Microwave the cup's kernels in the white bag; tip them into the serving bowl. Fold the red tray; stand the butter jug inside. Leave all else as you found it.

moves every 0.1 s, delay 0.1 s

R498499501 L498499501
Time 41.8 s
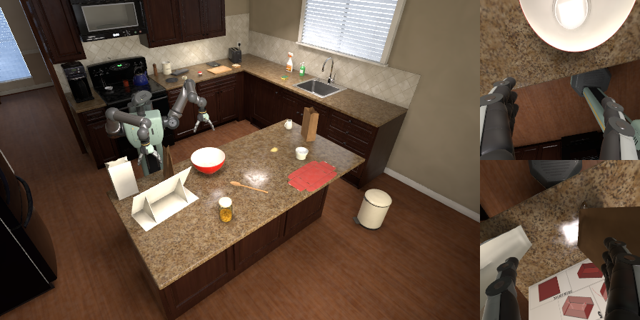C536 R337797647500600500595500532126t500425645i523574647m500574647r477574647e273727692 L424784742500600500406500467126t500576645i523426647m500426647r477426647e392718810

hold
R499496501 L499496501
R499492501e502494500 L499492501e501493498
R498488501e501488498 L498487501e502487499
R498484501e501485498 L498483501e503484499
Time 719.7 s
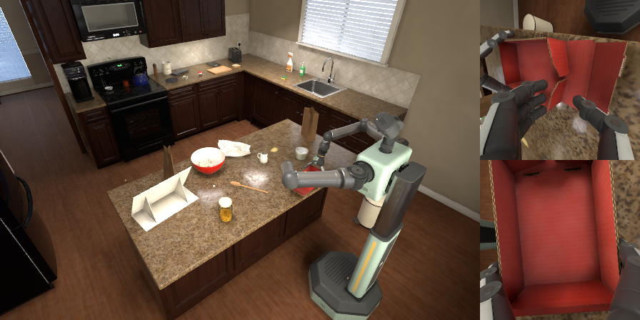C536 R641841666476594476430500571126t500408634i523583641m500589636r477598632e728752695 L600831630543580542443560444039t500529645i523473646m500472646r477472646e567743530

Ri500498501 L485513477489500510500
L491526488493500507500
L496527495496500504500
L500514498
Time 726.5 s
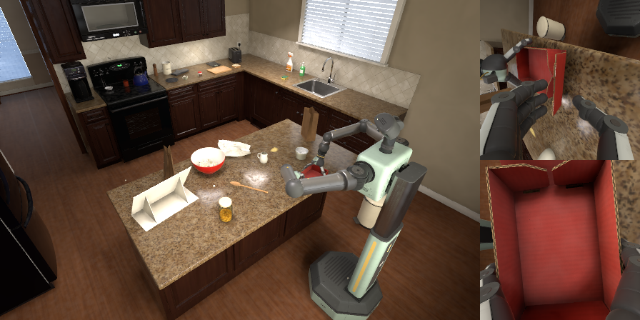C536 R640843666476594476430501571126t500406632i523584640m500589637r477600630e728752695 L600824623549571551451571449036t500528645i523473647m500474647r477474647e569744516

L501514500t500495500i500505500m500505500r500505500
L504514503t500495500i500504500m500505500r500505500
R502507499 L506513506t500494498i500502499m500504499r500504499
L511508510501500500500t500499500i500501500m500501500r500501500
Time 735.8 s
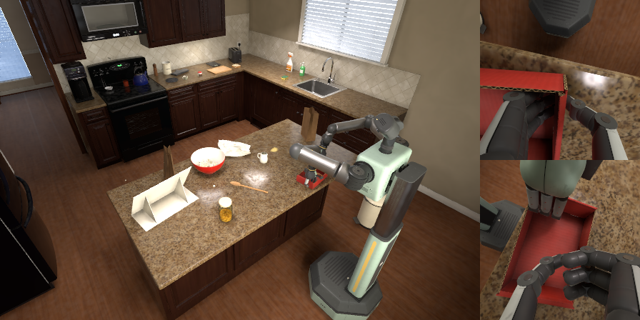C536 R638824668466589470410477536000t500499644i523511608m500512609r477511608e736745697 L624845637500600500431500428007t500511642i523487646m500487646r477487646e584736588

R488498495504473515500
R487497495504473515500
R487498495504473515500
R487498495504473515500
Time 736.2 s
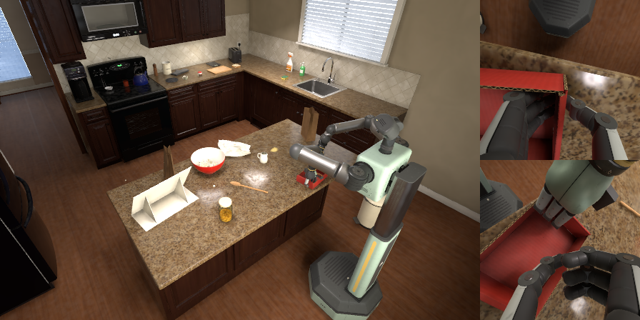C536 R632823666460582460411455497000t500500645i523511608m500511608r477511608e735745697 L624845637500600500431500428007t500511642i523487646m500487646r477487646e584737588

R487497495504474515500e484495498
R486497494504474515500
R486497494504474515500 Lt500484494i500515493m500515493r500514494
R484500491504474515500
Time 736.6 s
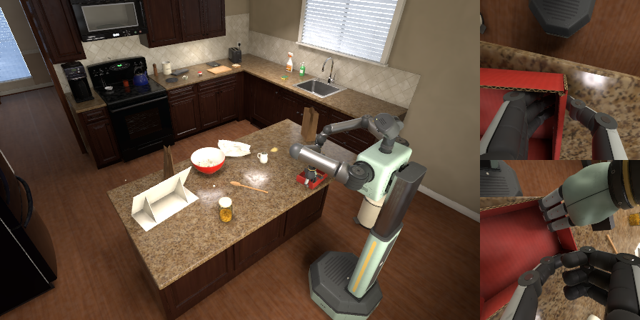C536 R627822664460577450428440465000t500500645i523511608m500511608r477511608e729744696 L624845637500600500431500428007t500511642i523487646m500487646r477487646e584736588

R479501486504476514500
R474505478503482510500
R470510471502491505500
R476510474
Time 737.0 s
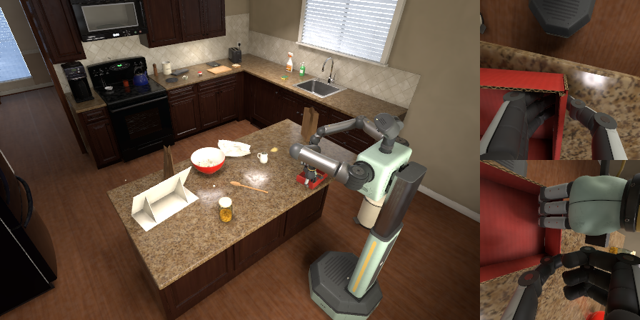C536 R617823658466572440463430439000t500500645i523511608m500511608r477511608e716744692 L624845637500600500431500428007t500512643i523487645m500487646r477487645e584736588

R489504486
hold
hold
hold
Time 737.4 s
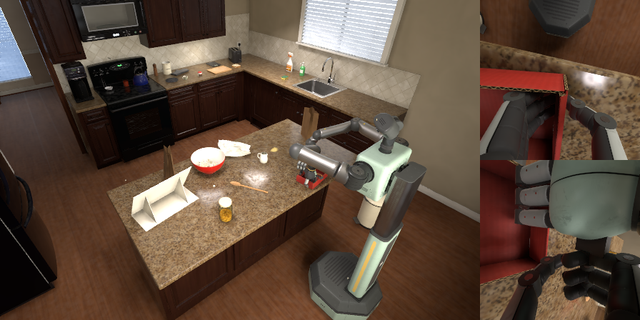C536 R611826651466572439465431437000t500500645i523511608m500511608r477511608e709747689 L624845637500600500431500428006t500512643i523487645m500487646r477487645e584736588

hold
R500505499
R500510499
R501512500500501500500
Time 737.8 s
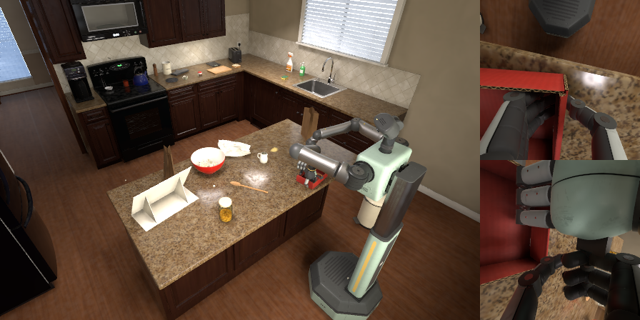C536 R611827651466572439465431437000t500500645i523511608m500511608r477511608e709747689 L624845637500600500431500428006t500512643i523487645m500487646r477488645e584736588

R502512501
R503513502
R503512501
R503510500
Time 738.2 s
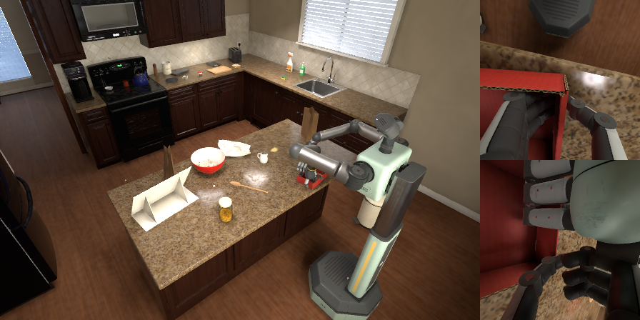C536 R611832652465572440465430438000t500503643i523511608m500511608r477511608e709750689 L624845637500600500431500428006t500512643i523488645m500488646r477488645e584736588

Rt500494504
hold
hold
R503506500t500490506
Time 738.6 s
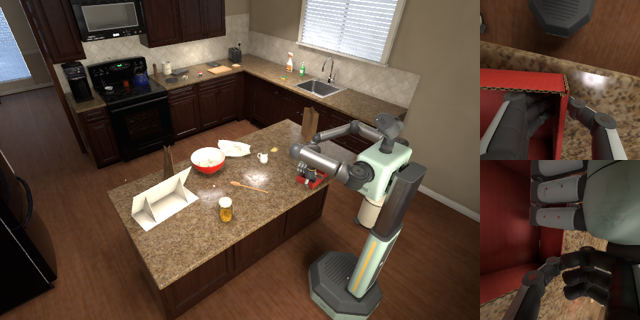C536 R611833653465572440465430438000t500509639i523511608m500511608r477511608e709751689 L624845637500600500431500428006t500512643i523488645m500488645r477488645e584736588

R504508501t500489507
R505510502t500485508
R505511502t500482509
R504510501t500479511 Lt500483493i500515493m500515494r500515494
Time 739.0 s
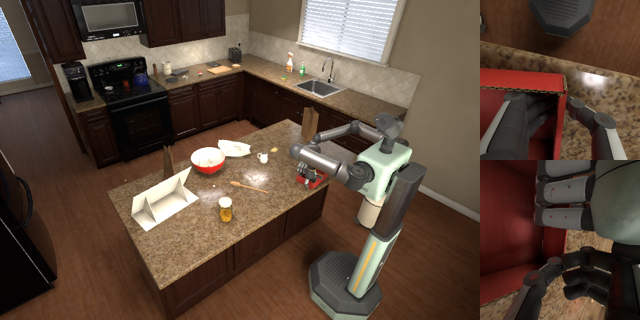C536 R612834653465571439465430438000t500512638i523511608m500511608r477511608e710752689 L624845637500600500431500428004t500511643i523489645m500489645r477489645e584736588

Rt500478511
R503508499t500476512
Rt500474513
Rt500472513 Lt500484493i500513494m500513494r500513494
R503511499t500471514 Lt500487495i500512495m500512495r500511495
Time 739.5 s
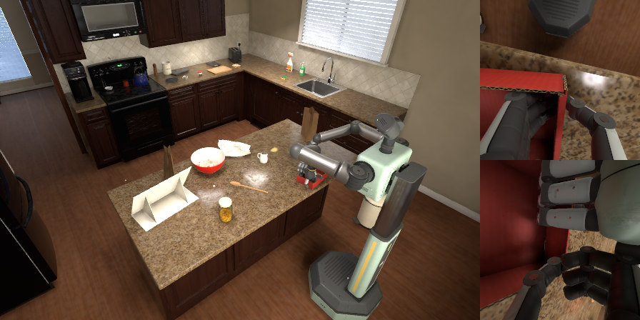C536 R612835654465571439465430438000t500512638i523511608m500511608r477511608e710752689 L624845637500600500431500428003t500511643i523490645m500490645r477490645e584736588

R503514499t500469514 Lt500489496i500511495m500511495r500510495
R503517499t500467514 Li500510495m500510495
R503518499t500465515 Lt500490496i500509496m500509496r500509496
R503517499t500462516
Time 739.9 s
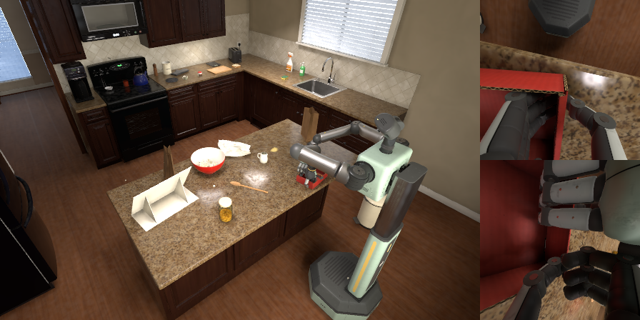C536 R612835654464570439466429438000t500513636i523511608m500511608r477511608e710753689 L624845637500600500431500428004t500512644i523490645m500490645r477490645e584736588

Rt500460517 Lr500508496
Rt500458517 Lt500491496
Rt500457517
Rt500456517 Lt500491497i500508497m500507497
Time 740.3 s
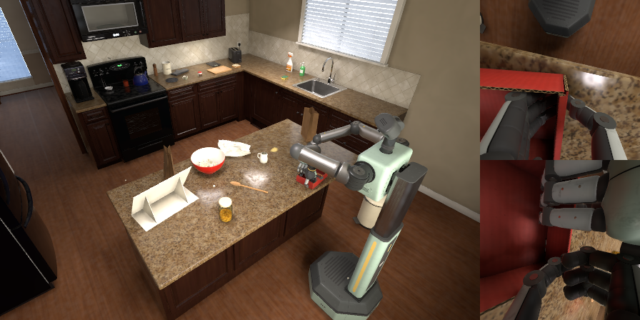C536 R612836654464570439466429438000t500513636i523511608m500511608r477511608e710753689 L624845637500600500431500428004t500512644i523490645m500490645r477490645e584736588

Lt500493498i500506497m500506498r500506497
Rt500456517 Lt500494498m500505498
Li500505498r500505498
Lt500494498m500504498r500504498
Li500504498
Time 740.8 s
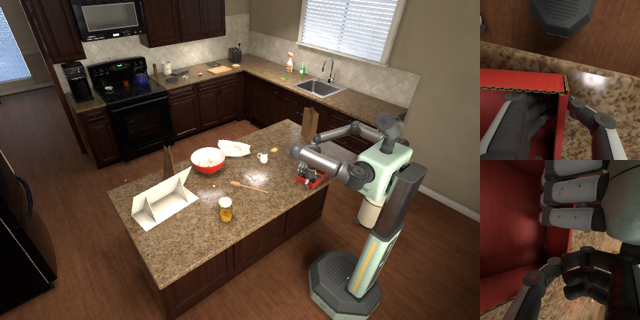C536 R612836654464570439466429438000t500512636i523511608m500511608r477511608e710753689 L624845637500600500431500428005t500513644i523490645m500490645r477490645e584736588

Lt500495498
hold
hold
Lm500504499
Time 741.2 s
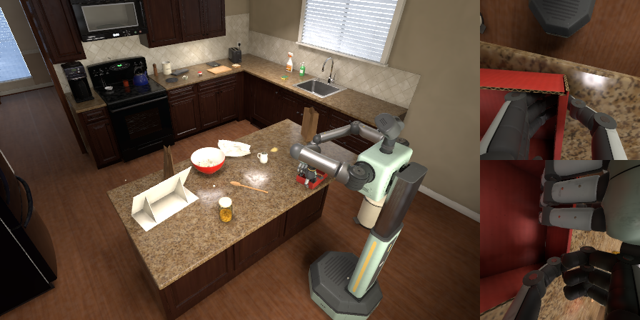C536 R612836654464570439466429438000t500512637i523511608m500511608r477511608e710753689 L624845637500600500431500428005t500513644i523490645m500490645r477490645e584736588

hold
hold
Rt500456516
hold
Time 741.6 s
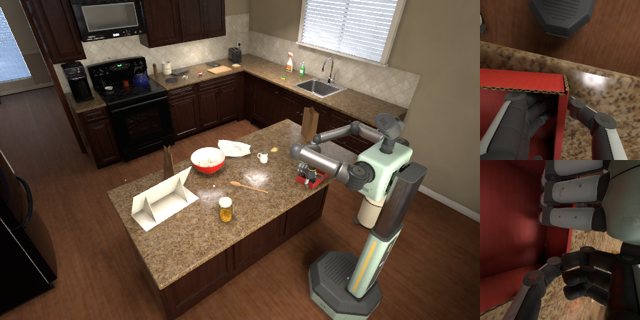C536 R612836654464570439466429438000t500512637i523511608m500511608r477511608e710753689 L624845637500600500431500428005t500513644i523490645m500490645r477490645e584736588

Rt500460516 Lm500503499r500504499
Rt500460516
R503516499 Lt500496499i500503499m500502499r500503499
R504518500 Lt500497499i500502499
R505519501e494504498 Lr500502499
R505520501 Lt500498499m500502499
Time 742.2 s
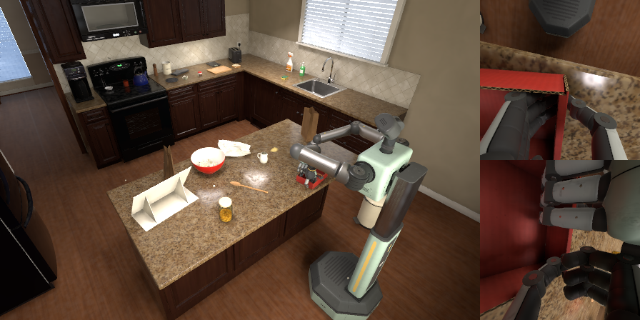C536 R613836654464570439466429438000t500512637i523511608m500511608r477511608e710754689 L624845637500600500431500428006t500513644i523489645m500489646r477490645e584736588

Rt500460517 Li500501499r500502499
Li500501500r500502499
Lm500501500
R504518500t500457518
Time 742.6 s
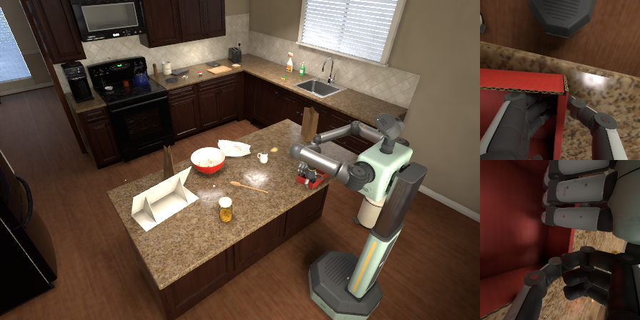C536 R613837654464570439466429438000t500514636i523511608m500511608r477511608e710753689 L624845637500600500431500428006t500513644i523489645m500489645r477489645e584737588

Rt500456518
R503515499 Lt500499500r500501500
R502509497 Lt500499500i500501500m500501500r500501500
R500503495 Lt500501500i500499500m500499500r500499500
R499498494t500457516
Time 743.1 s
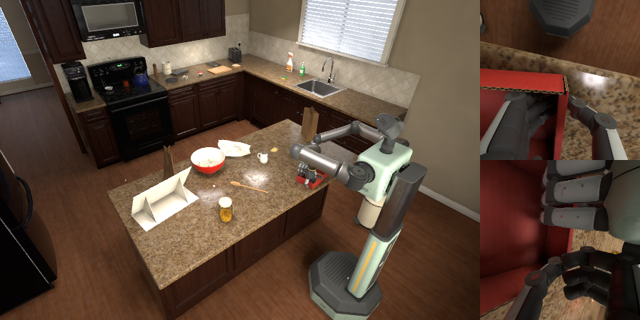C536 R613835654464570439466429438000t500511639i523511608m500511608r477511608e710753689 L624845637500600500431500428007t500514644i523489645m500489646r477489646e584736588

R498495494t500460514 Lt500501500i500498500m500498500r500498500
R497493494t500462511 Lt500502500i500498500m500498500r500498500
R497490495t500464509 Lt500505500i500494500m500494500r500494500
R498487497501500499500t500470506 Lt500509500i500490501m500487501r500490501
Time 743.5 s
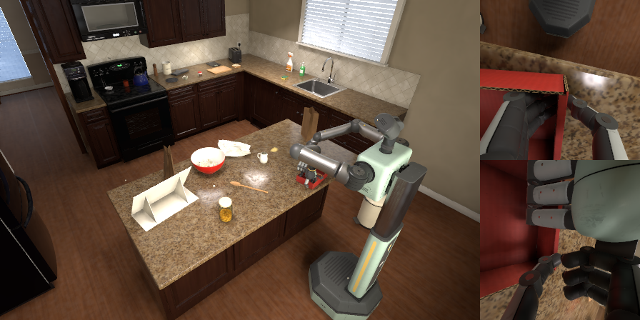C536 R611830652465571439465430438001t500492649i523511608m500511608r477511608e710750690 L624845637500600500431500428010t500515644i523487645m500488645r477487645e584736588

R506485505t500478504 Lt500512500i500485501m500482501r500486501
R520486519t500483501 Lt500513501i500481501m500479501r500482501
R531485530t500507498 L502488500t500513500i500478500m500477499r500479500
R536485534500501500500t500521494e531486512 L502464500t500513501i500478500m500477499r500478500
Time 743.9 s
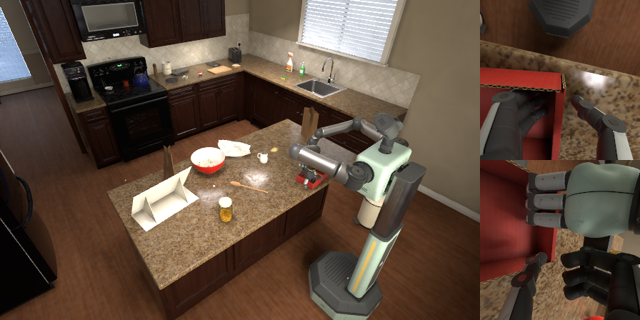C536 R616824657465572440464431437025t500469654i523511608m500511608r477511608e714746691 L623845637500600500431500428040t500528645i523471646m500469646r477472646e584736588

R536485533500502500500t500528493e531486508 L497448504500501501500t500513500i500488500m500490500r500488500
R535485532500503500500t500519494e532487508 L487447511501503502500t500513500i500494500m500496501r500493500
R534487532500504500500t500514495 L476455520503504503500t500513499i500495500m500497501r500495500
R533487532500505500500 L466465530505505504500t500513500i500492501m500494501r500492501
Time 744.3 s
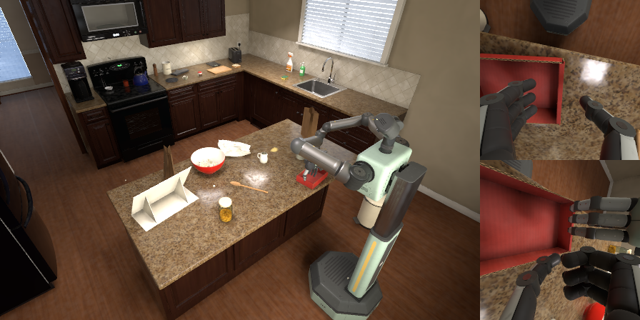C536 R630818671463572441463431438002t500492648i523511608m500511608r477511608e729740696 L621826640499600501429500429068t500540645i523456646m500455646r477457646e584724584

R533487533500507499500 L460475536506506505500t500513500i500490501m500491501r500490501
R534487531499507499500 L458486538506507505500t500512500i500490500m500491500r500490500e506493505
R535487532500506500500 L456493539507507506500i500494500e507497508
R534487532500506500500 L455497539507507506500e507503511
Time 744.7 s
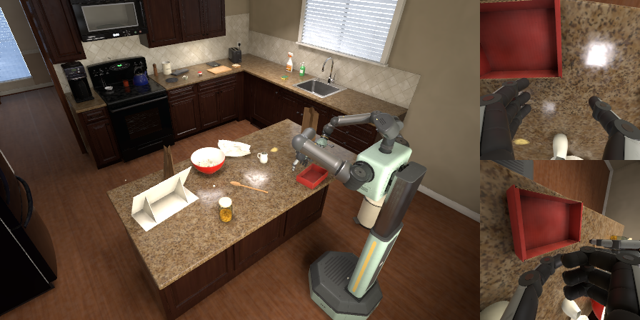C536 R646812687457572445456430443000t500499645i523511608m500511608r477511608e746737697 L602814657493599511422501437093t500556645i523444647m500445647r477445647e586718583

R534486531500506500500 L455499540507507506500m500498500e507507513
R533486531500506500500 L455500539508507506500r500499500e507510515
R533487531500506499500 L455500539508507506500e508512516
R534487532500506499500 L454500539507507506500
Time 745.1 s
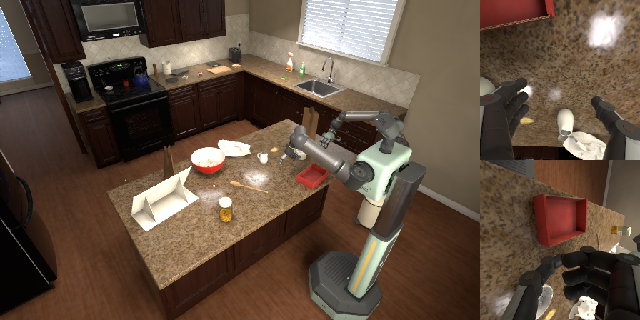C536 R661806702452572450451430448000t500499645i523511608m500511608r477511608e760734695 L583814676487597522416501446098t500558645i523443647m500443647r477443647e589720588

R533487531500506500500 L464500531506506505500
R533487531500507500500e513490495 L482501515
R528488525500505499500e506490497
R514492511
